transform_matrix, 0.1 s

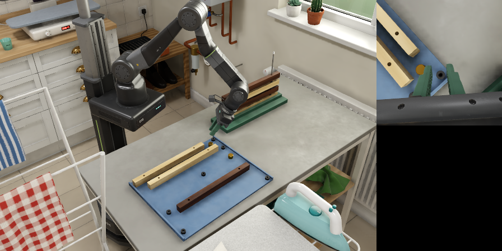R 515 19 64, -41 -30 -86, -59 81 0, 23. Base. Camera 1261 -1156 1146, -48 64 -60, 82 57 -4
matrix: -0.698 -0.590 -0.407 0.515 -0.510 0.808 -0.296 0.019 0.503 0.001 -0.864 0.064; gripper: 0.023
base: 0.000 0.000 0.000

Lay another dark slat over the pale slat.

matrix: -0.700 -0.590 -0.403 0.515 -0.512 0.807 -0.294 0.019 0.499 0.000 -0.867 0.054
